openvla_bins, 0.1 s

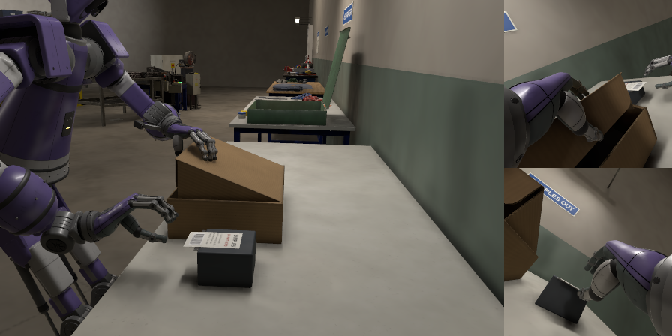R -180 122 909, 91 42 4, 41 -87 -26, 42, tips 15 18 125, 21 75 125, 4 75 125, -13 75 122. L -153 -11 1157, 29 93 -23, -72 38 59, 81, tips 15 1 125, 21 -95 125, 4 -95 125, -13 -95 122. Base. Camera 1251, 1 -97 -25

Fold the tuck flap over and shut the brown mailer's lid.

128 128 128 128 128 128 111 128 128 128 128 128 128 128 128 128 128 128 128 127 130 129 128 128 127 175 128 128 128 128 128 128 128 128 128 128 128 128 128 128 128
